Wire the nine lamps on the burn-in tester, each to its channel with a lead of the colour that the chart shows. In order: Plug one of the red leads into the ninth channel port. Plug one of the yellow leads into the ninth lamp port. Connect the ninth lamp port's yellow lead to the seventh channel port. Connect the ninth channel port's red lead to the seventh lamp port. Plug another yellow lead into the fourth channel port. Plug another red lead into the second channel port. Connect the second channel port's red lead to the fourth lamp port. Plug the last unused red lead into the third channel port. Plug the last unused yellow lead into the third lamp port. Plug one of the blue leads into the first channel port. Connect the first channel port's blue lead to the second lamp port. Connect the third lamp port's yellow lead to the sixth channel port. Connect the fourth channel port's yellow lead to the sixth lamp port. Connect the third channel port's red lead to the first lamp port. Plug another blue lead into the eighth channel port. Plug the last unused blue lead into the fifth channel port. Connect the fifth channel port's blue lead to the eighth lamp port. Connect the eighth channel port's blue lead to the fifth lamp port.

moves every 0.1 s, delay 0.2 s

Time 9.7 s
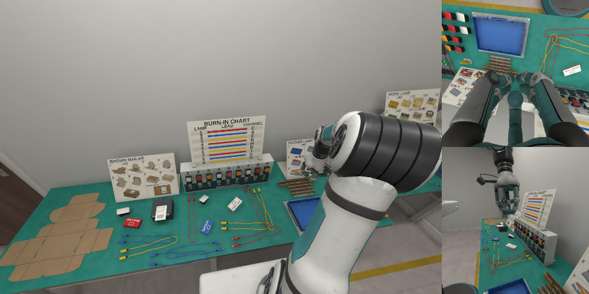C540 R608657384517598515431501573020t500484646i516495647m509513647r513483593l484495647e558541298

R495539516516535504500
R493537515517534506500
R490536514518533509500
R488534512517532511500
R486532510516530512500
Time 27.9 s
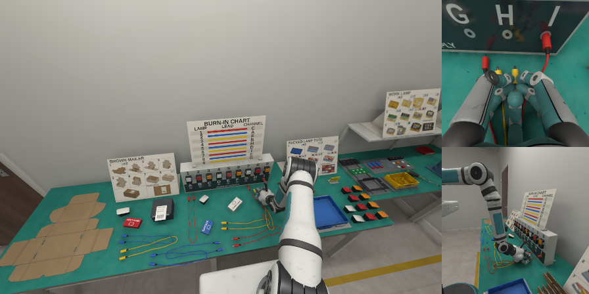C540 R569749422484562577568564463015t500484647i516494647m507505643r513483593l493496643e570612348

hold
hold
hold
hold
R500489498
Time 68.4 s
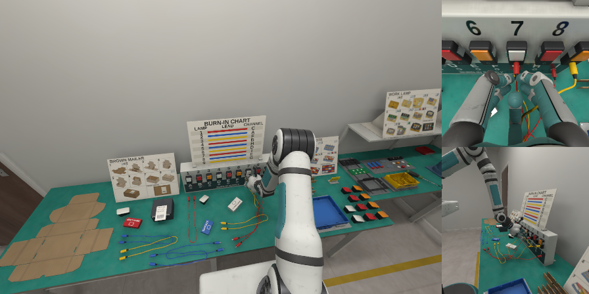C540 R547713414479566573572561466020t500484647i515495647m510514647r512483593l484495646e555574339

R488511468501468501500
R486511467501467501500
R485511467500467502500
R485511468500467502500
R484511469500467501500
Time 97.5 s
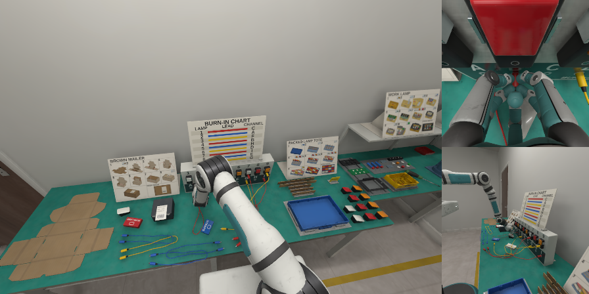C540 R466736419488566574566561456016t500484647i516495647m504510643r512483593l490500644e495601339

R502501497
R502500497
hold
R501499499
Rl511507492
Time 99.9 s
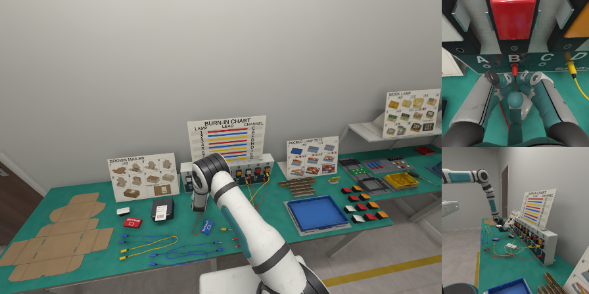C540 R466730405495564577561562452020t500484646i516495647m510513646r512483593l484495647e490594331

R473508470502513499500
R469511480501511499500
R473510487501507500500
R481507491
R491503495
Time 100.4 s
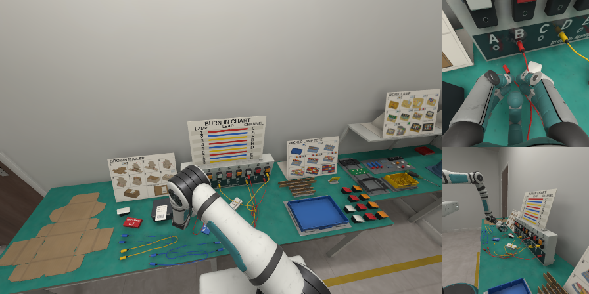C540 R454734392512562578551564442020t500484646i516495647m510513646r512483593l484495647e475600320

R498500498
hold
hold
hold
hold
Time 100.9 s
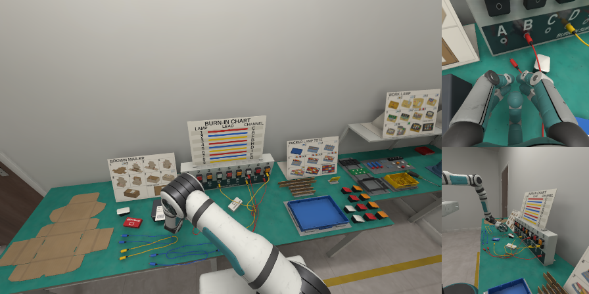C540 R451735390512562578550564442020t500484646i516495647m510513646r512483593l484495647e474602318

hold
R503502509500502500500
R505506520500503500500
R507510528500504500500
R507512530500505500500
R507517524
R506521517
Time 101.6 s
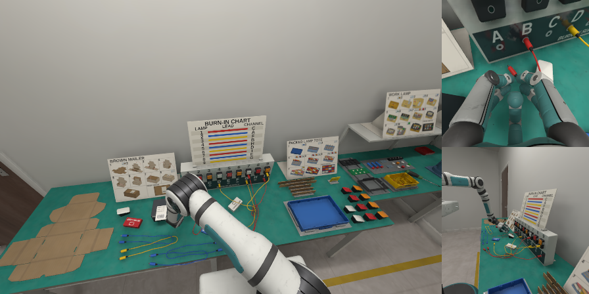C540 R453740401517562577547564439020t500484646i516495647m510513646r512483593l484495647e476609324

R505519509
R503514504
R501507500
hold
R498500499500498500500m499502501l499502501
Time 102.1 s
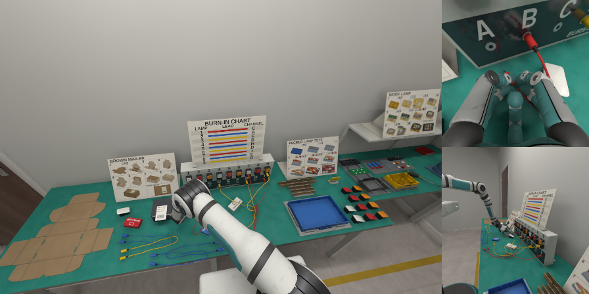C540 R455748407518561577547564438019t500484646i516495647m510512646r512483593l485494646e478619326

R495500500500496500500m498503501l498503501
R493501499500495500500m497505502l496504502
R493501499499496501500m495505501l494504503
R496501499499497501500m493506501l491503504
Rm491507500l489501504
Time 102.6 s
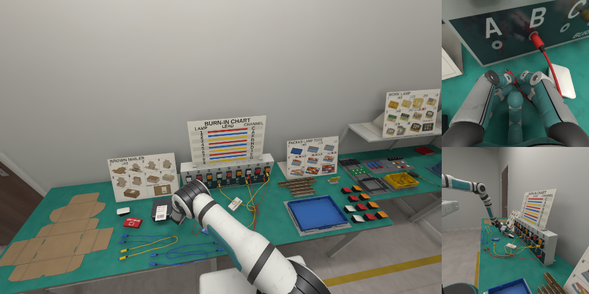C540 R452748407513561578550564441020t500484646i516495647m512512647r512483593l487496646e477619327

R500502499
hold
hold
hold
R501500499500495500500
R503497500500491500500
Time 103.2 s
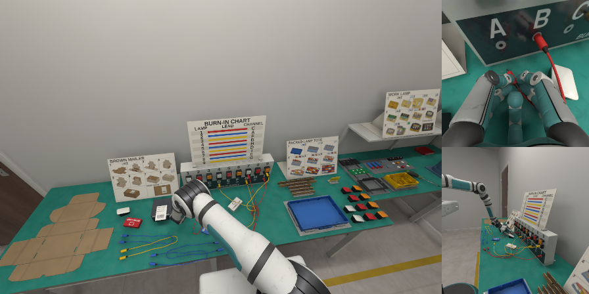C540 R451748407512561578551564442020t500484646i516495647m510513647r512483593l486496646e477619327

R505498501499489501500
R505501501499489501500
R503504500m506496499l505497498
R502505500500498500500m510495499l508497496
Rm512496500l510498495
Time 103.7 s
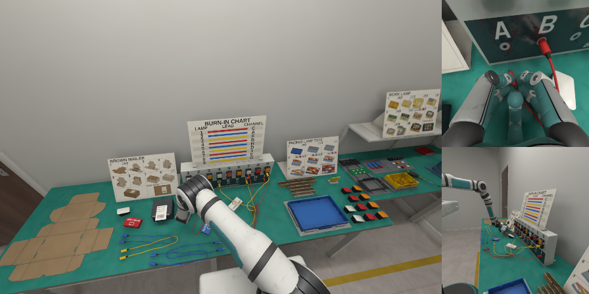C540 R452748408500562579559564450019t500484646i516495647m506514646r512483593l482494648e480615329

Rm506499501l506501496
R501498499m498502501l500502500
Rm494503501l497502502
Rm494502500l496501503
Rm494502500l497501502
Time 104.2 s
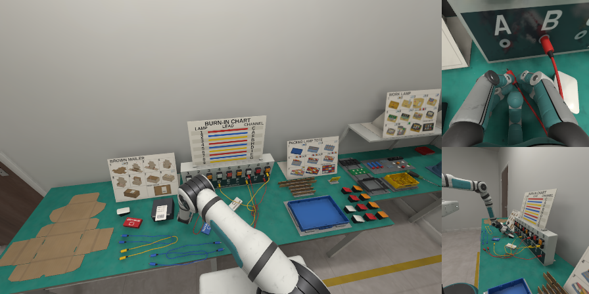C540 R453749408500562579559563451021t500484646i516495647m514511647r512483593l489494644e481616329

Rm492504500l495501502
Rm490505500l492502503
Rm490507500l490502503
Rm492508500l489501503
R501502498m494509500l489501503
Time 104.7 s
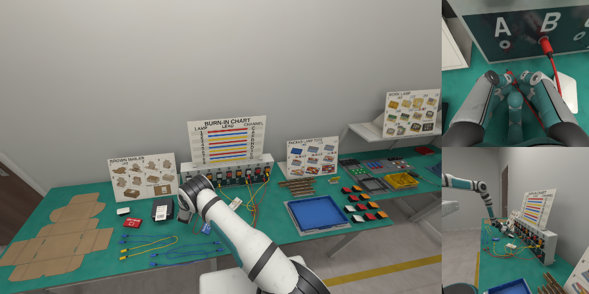C540 R452748408500561579559564451018t500484646i516495647m508512646r512483593l485495646e480616329

Rm497510500l489500504
hold
hold
hold
hold
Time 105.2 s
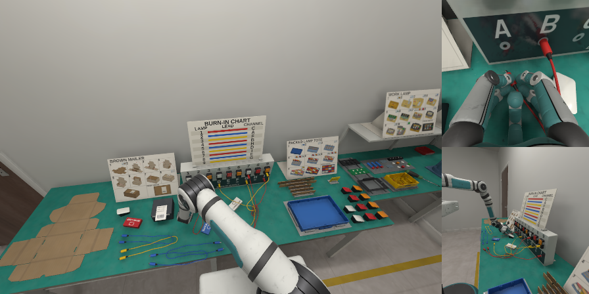C540 R452748408500561579559564451019t500484646i516495647m507514645r512483593l483495647e480616330

hold
Rm497491498l509503498
Rm496489496l513504493
hold
Rl508503495
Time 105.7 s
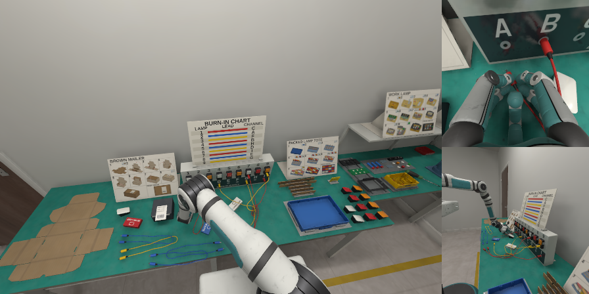C540 R452749408500562579559564451015t500484646i516495647m505509644r512483593l489496645e480616329

Rm497495497
Rm496494496l506503497
Rm495493496l507503496
Rm495493496
Rm495492495l507503496
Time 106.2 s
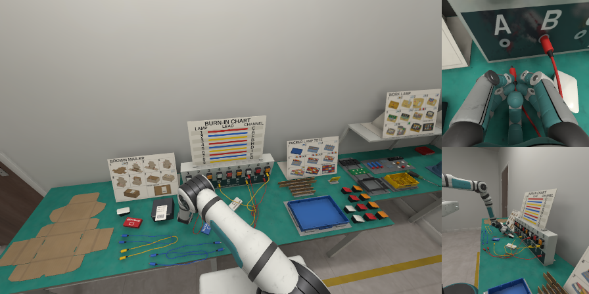C540 R453749408500562579559563451015t500484647i516495647m506506643r512483593l493496643e481616329

Rl508503496
hold
hold
Rm489490490l513508490
hold
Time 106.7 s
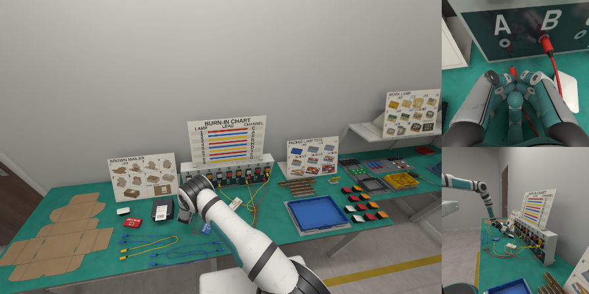C540 R453749408500562579559563451015t500483647i516494647m507505643r512483593l494495644e481616329

Rl512508490
hold
Rl512507491
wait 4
R499497491
R497495484500499500500
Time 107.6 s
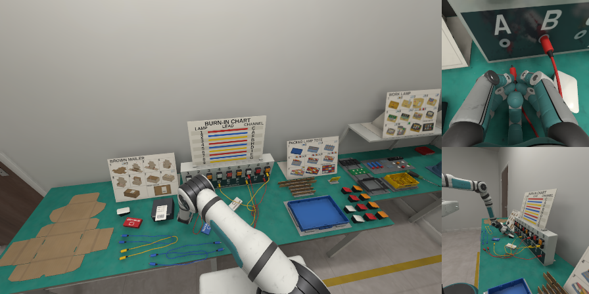C540 R453749408500562579559563451014t500483647i516494647m506505643r512483593l494496643e481616329

R498495483500493500500
R500497486500488501500
R503500488500485501500
R503501488500484500500
R503501488500485500500
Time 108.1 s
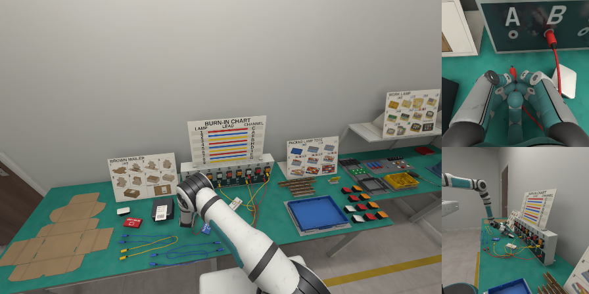C540 R452748399485562577567564462014t500483647i516494647m506505643r512483593l494496643e481612329

R502501489500488500500
R502500493500493500500
hold
hold
R501499499500500501500
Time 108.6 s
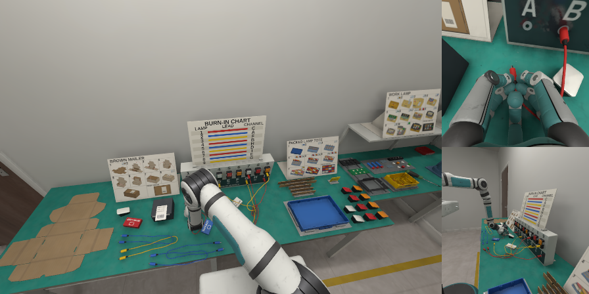C540 R452748396474562574572563472014t500483647i516494647m506505643r512483593l494496643e484611331

hold
hold
Rm502504500l496499500
Rm504506501l493498501
hold
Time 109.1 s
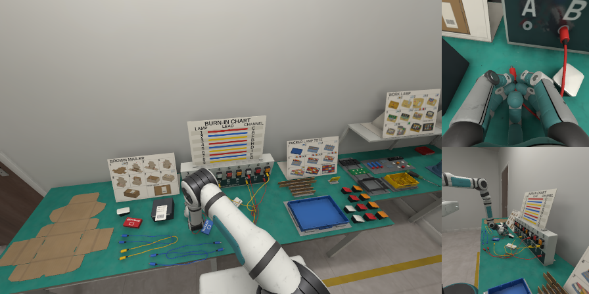C540 R452749396474562574572564472015t500483647i516494647m506505643r512483593l493495643e484611331

Rm504506500l493498500
Rm503505502l494499502
Rm501503503l497500503
Rm499501503l499501503
Rm498500502l500502502
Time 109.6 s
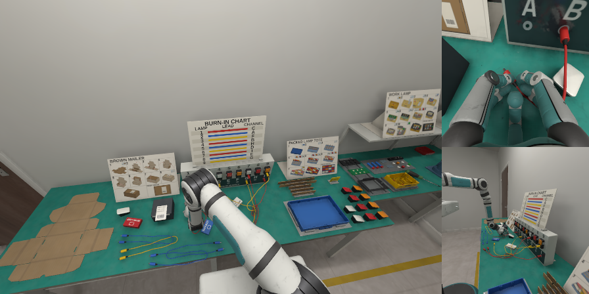C540 R452748396474562574572564472020t500484647i516495647m511513646r512483593l484493646e484611331

Rm496501502l500503502
Rm495502501l499504502
Rm495503500l498505501
Rm495504499l497505500
Rm496505498l496504499
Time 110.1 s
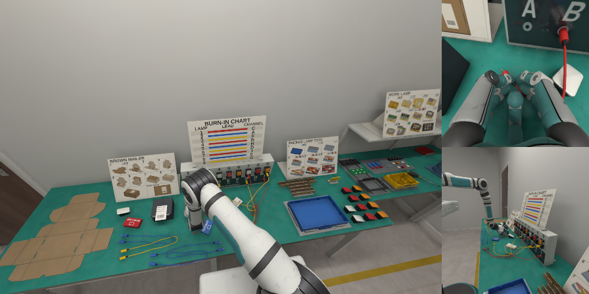C540 R451748396474561574572564472019t500484647i516495647m509512647r512483593l486495647e484610332

hold
hold
hold
hold
R502500499500493500500
R502499500500487499500
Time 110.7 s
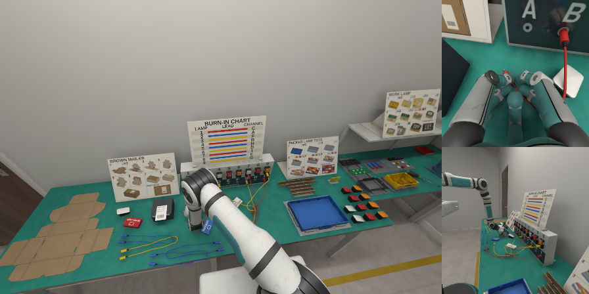C540 R451748396474561575572564472019t500484647i516495647m507513645r512483593l485496646e484610332

R503498501500484500500
R502498501499483500500m505499502l500497501
R501498502499483500500m507495502l501495501
R500499502500484500500m508494502l502494501
R501502502500487501500m501499501l501499500
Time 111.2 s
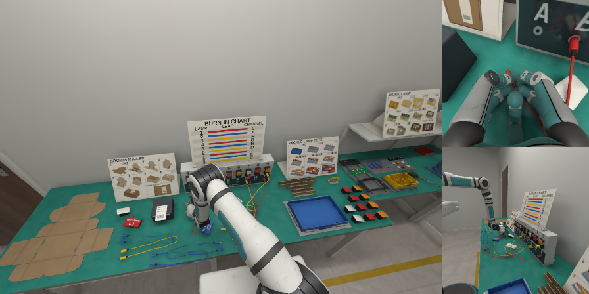C540 R451748396457562566577563491020t500484647i516495647m509514646r512483593l484496646e492609338

R501504501500491501500m497502500l500502500
R501502500500495501500
R501500499500498500500m496503500l498505500
Rm495505500l497507500
Rm493507499l496509500
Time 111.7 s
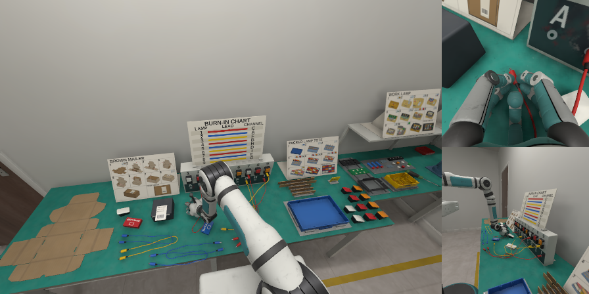C540 R450749397446561557577564504019t500484647i516495647m512511647r512483593l486492647e496611341

Rm493508499l495509500
Rl495508501
R501499499500500500500m496507502l495507501
Rm498505503l495505502
Rm504498501l501497500
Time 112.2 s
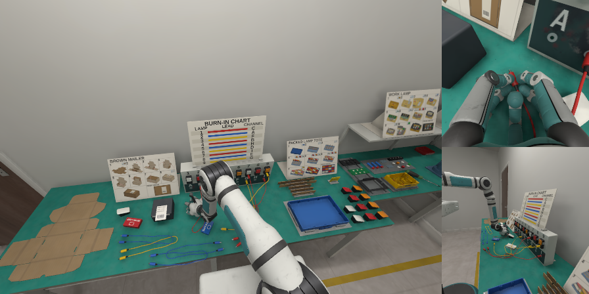C540 R450748397445561558577564505019t500484647i516495647m507514645r512483593l484497646e496610341

Rm508495502l502494500
Rm510495502l503492500
Rm503498501l501495500
Rm497501499l499501500
R502501499m495502499l499504500
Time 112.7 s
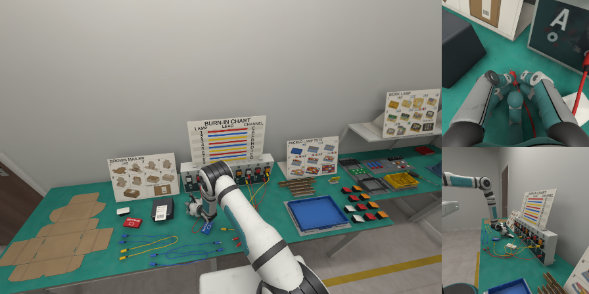C540 R450748397446561557577564505021t500484647i516495647m515511648r512483593l486491647e497611341

R502503499m497502499l499504500
R502502499499500500500
Rm497504500l498504500
Rm495506501l496507501
Rm494508501l495509501
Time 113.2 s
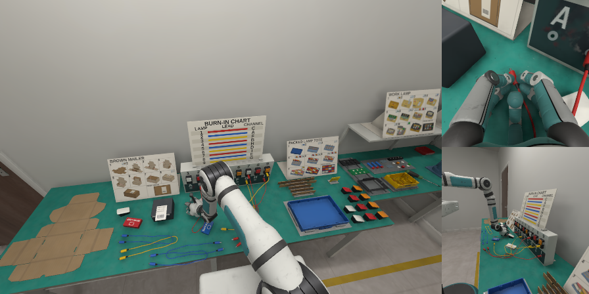C540 R450749397445561557577564505019t500484647i516495647m511511646r512483593l486492646e497611341

Rm490498499l505509499
Rm488490491l513509491
Rm489491492l511508492
Rm494498496l504505496
Rm494500498l502506498
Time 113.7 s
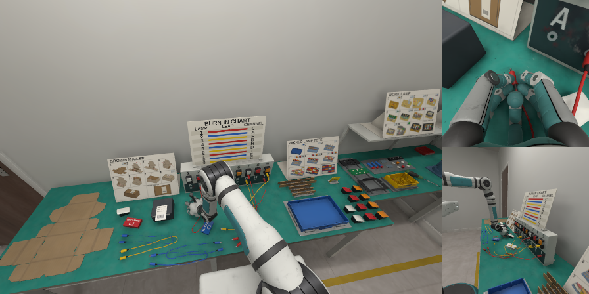C540 R450749397445561557577564504015t500484647i516495647m505508644r512483593l491497644e497611341

hold
Rm495500498l501505499
hold
hold
hold
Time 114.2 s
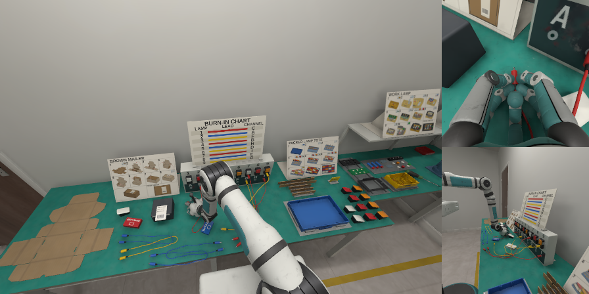C540 R450749397446561557577564504015t500484646i516495647m505508644r512483593l491498644e497611341

Rm493488490l514504490
hold
Rl513504491
Rm491492493l511506492
hold
hold
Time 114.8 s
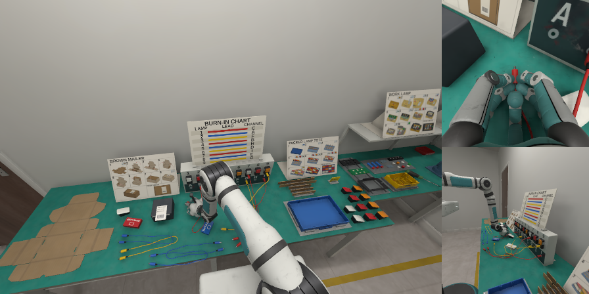C540 R450749397446562557577564504015t500483647i516495647m507505642r512483593l493496643e497611341

hold
hold
hold
R502489498
R504479496
R509468493500504500500
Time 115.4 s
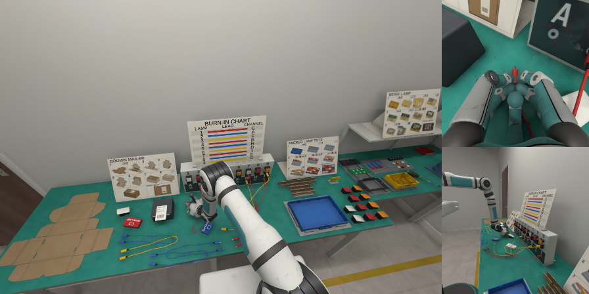C540 R451748397446562557577564504014t500483647i516495647m506506642r512483593l493496643e497610341

R513462489500509500500
R518459485500513500500
R524460484500515500500
R531464488500515500500
R538470494500515499500
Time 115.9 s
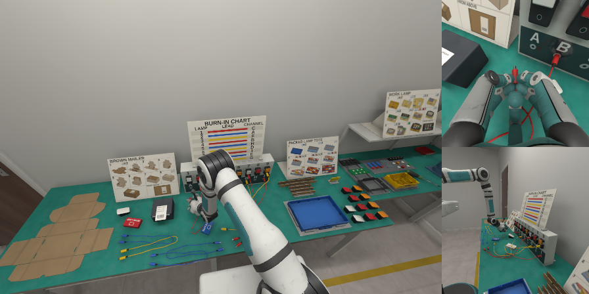C540 R459728391456562565576564491014t500483647i516495647m506506642r512483593l493496643e497589335

R543478505500516499500
R544485513500516500500
R545489518500516500500
R544490519499516499500
R539492523500513499500
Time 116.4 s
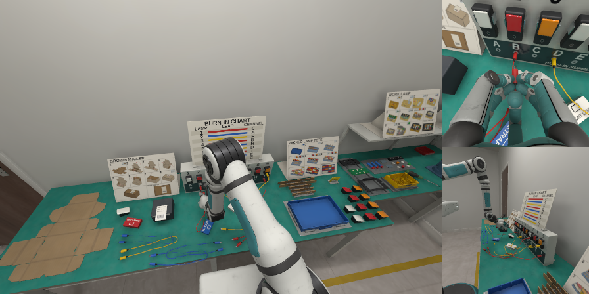C540 R481718395476562575571564469014t500483647i516495647m506506642r512483593l493496643e504578333

R532494525500509500500
R523496524
R513497519
R506499511
hold
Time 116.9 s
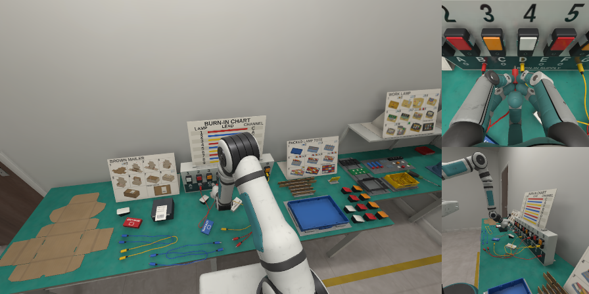C540 R496715407487563577566563459014t500483647i516495647m506506642r512483593l493496643e513577336

hold
hold
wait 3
R506499505497501499500
R510500511494501499500
R509501514495500499500
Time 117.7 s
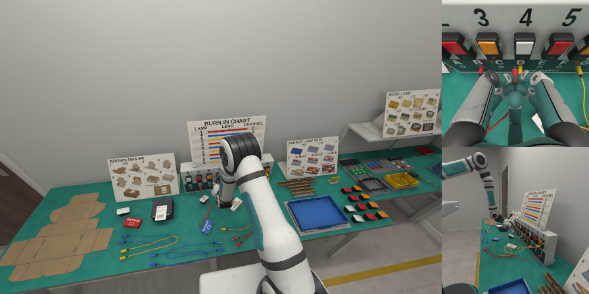C540 R496716408487563576566563459014t500483647i516495647m506506642r512483593l493496643e514577337

R506500514
R503500510499500500500
R501499508
R500499506
R499497508
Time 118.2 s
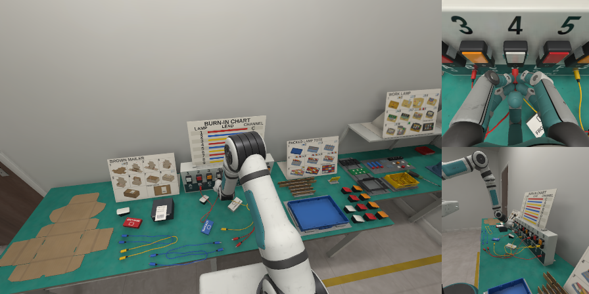C540 R499716415489568572567559455014t500483647i516495647m506506642r512483593l493496643e517577338

R499496510
R499496511
R499495511
R499494512
R499494511m495487492l514501491
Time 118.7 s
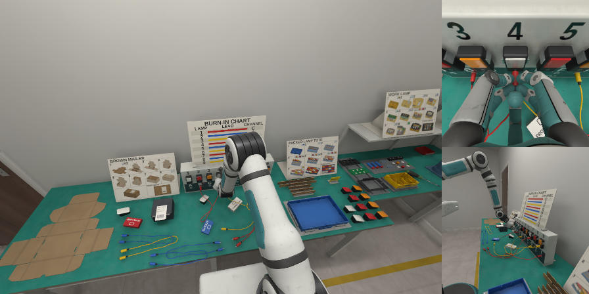C540 R499716418489569571567558454016t500484647i516495647m503510643r512483593l490500643e517578339

hold
R500498505
R500499502
R501501499
R501501496
